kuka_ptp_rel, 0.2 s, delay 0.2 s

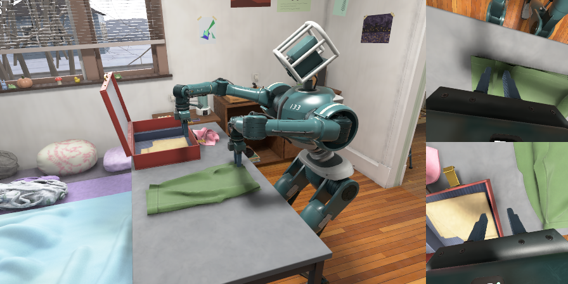R joints 102 39 -92 78 -82 98 -141, 539 -240 169, -1 -1 -100, 0 100 -1, 44. L joints 98 -6 -105 98 95 -73 101, 315 -105 24, 0 1 -100, 1 100 1, 27. Torso joints 287. Base. Camera 733 1015 666, -24 -88 -40, -96 28 -5

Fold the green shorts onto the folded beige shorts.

L: PTP_REL {A1 -0.03, A2 -0.83, A3 0.06, A4 -0.75, A5 0.06, A6 -0.27, A7 0.08}
L: GRIP(55.6)
